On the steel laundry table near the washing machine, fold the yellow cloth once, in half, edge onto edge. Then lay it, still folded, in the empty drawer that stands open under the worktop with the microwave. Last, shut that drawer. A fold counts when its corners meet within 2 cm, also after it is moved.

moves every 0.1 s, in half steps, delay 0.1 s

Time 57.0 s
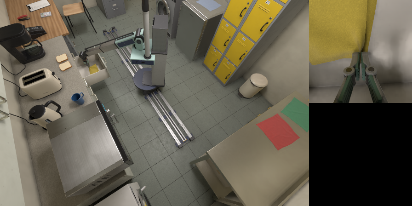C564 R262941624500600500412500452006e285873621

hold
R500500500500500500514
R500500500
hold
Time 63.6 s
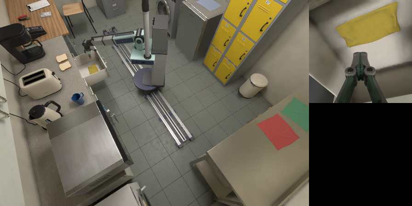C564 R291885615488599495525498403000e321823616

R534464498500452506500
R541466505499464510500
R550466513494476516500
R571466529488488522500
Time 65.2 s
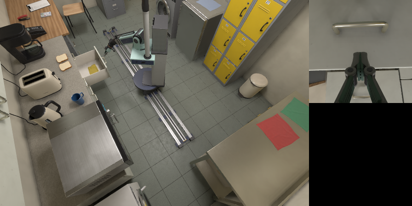C564 R332896634436567462551500414000e387843646

R448536468
R442516463
R436506461
R423500454
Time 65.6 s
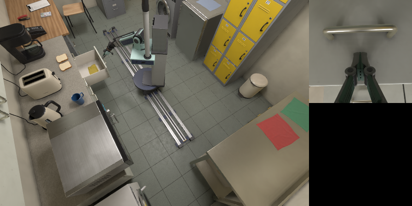C564 R324902630434564461551500414000e381852643

R410500445
R402500441
R398500440
R397500438
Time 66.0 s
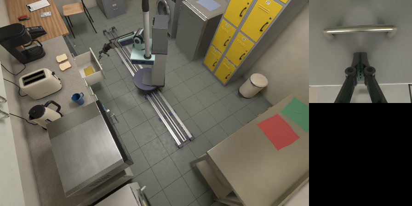C564 R309902621434565461551500414000e369853637

R397500438
R398500440
R398500440
R398500440
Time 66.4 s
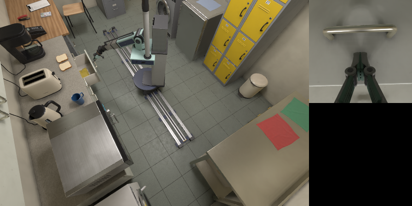C564 R292902611435565461551500414000e353853629

R398500440
R398500440
R399500438
R404500442
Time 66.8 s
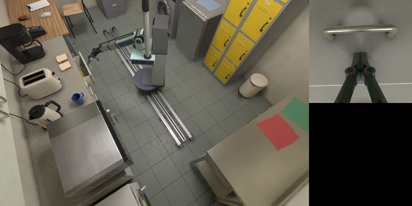C564 R275902601435565461551500414000e337854621

R410500445
R424500455
R440500465
R452500472
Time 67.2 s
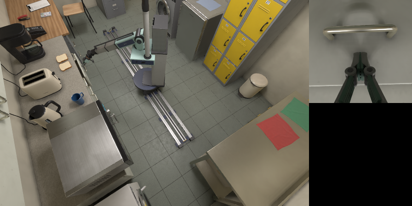C564 R261902592435565461551500414000e322855613

R458500475
R459500476
R464500478
R475502486
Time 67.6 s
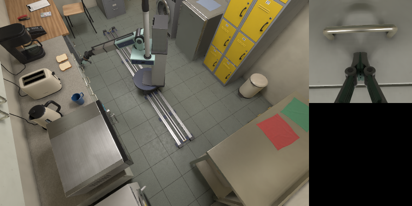C564 R254902588434565461551500414000e315855609

R488502492
hold
hold
R513500509
R535498521500500500532
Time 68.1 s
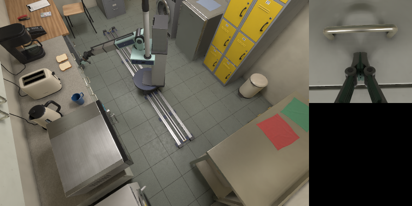C564 R252902587435565461551500414000e312856608

R567490539
R586478551500500500540
R593470555500500500540
R590466552500500500540
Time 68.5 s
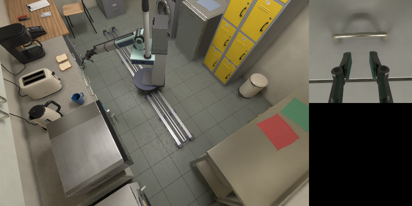C564 R262900593434565461551500414046e321854612

R574470546500500500540
R555476534500500500536
R533486520
hold
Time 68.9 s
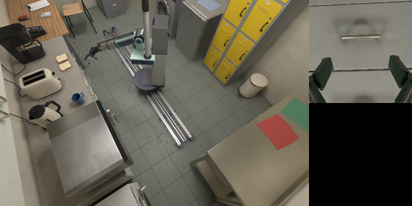C564 R275895600434564461551500414096e334849619

hold
hold
hold
hold
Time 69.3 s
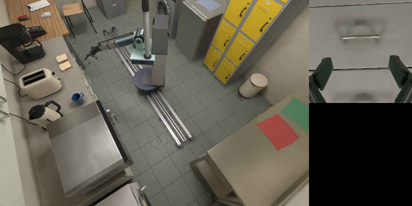C564 R276895601434565461551500414096e336848620

hold
hold
hold
hold
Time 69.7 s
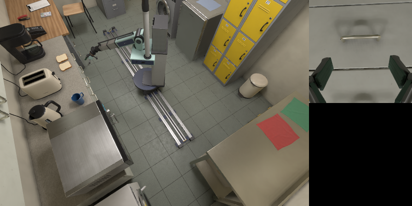C564 R276895601434565461551500414096e336848620

hold
hold
hold
hold
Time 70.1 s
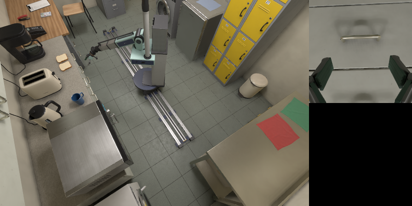C564 R276895601434565461551500414096e336848620

done
